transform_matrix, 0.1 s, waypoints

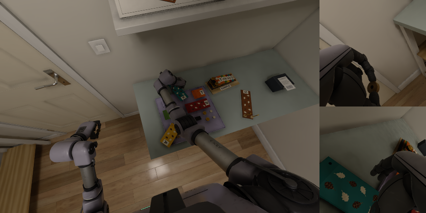R 599 -279 53, -12 -4 -99, 24 -97 1, 90, tips 15 -6 124, 25 99 126, 5 99 125, -11 40 66, -27 38 60. L 410 300 147, 0 0 -100, -99 15 0, 8, tips 15 -29 109, 22 -60 110, 5 -44 67, -12 -41 60, -27 -39 54. Base. Head -17 69. Camera 213 -16 784, 35 -11 -93, -29 -96 0
right matrix: 0.965 0.236 -0.116 0.599 0.234 -0.972 -0.036 -0.279 -0.122 0.007 -0.993 0.053; gripper: 0.090; thumb: 0.015 -0.006 0.124; index: 0.025 0.099 0.126; middle: 0.005 0.099 0.125; ring: -0.011 0.040 0.066; little: -0.027 0.038 0.060
left matrix: -0.153 -0.988 0.002 0.410 -0.988 0.153 0.002 0.300 -0.002 -0.002 -1.000 0.147; gripper: 0.008; thumb: 0.015 -0.029 0.109; index: 0.022 -0.060 0.110; middle: 0.005 -0.044 0.067; ring: -0.012 -0.041 0.060; little: -0.027 -0.039 0.054
base: 0.000 0.000 0.000
head: -0.299 1.201

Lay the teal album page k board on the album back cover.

right matrix: 0.963 0.244 -0.117 0.599 0.242 -0.970 -0.037 -0.279 -0.122 0.007 -0.992 0.051; gripper: 0.089; middle: 0.005 0.100 0.125; little: -0.027 0.037 0.060
left matrix: -0.154 -0.988 -0.004 0.411 -0.988 0.154 -0.001 0.300 0.002 0.004 -1.000 0.146; gripper: 0.000; thumb: 0.016 -0.033 0.108; index: 0.022 -0.057 0.109; middle: 0.005 -0.044 0.066; ring: -0.011 -0.042 0.059; little: -0.028 -0.039 0.054
base: 0.000 0.000 0.001
head: -0.296 1.201
